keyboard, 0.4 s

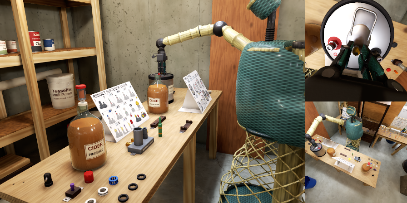R 71 287 1981, 1 100 0, 45 -1 89, 26. Base. Camera 564, -1 27 96, 100 4 0

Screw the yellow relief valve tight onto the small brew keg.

> d1 q46
